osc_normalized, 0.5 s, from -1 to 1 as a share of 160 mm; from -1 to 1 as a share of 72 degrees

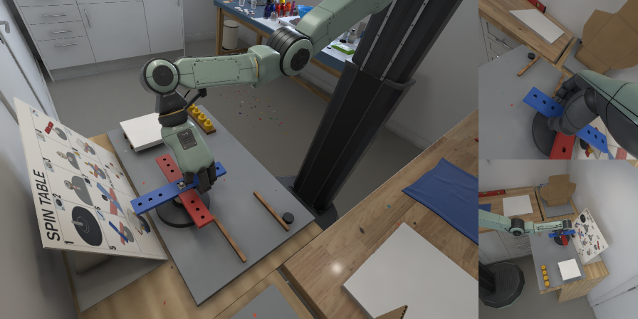R 730 8 114, -5 -8 -100, 2 100 -8, 34, tips 20 29 148, 30 82 150, 8 82 150, -13 52 67. Base. Camera 933 363 606, -49 -50 -71, -79 61 11

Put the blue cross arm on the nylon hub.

[0.007, -0.027, -0.032, 0.071, -0.033, 0.000, 0.67, 0.000, 0.000, 0.000, 0.000, 0.000, 0.000, 0.000, 0.000, 0.000, 0.000, 0.000, 0.000, 0.000, 0.000, 0.000]
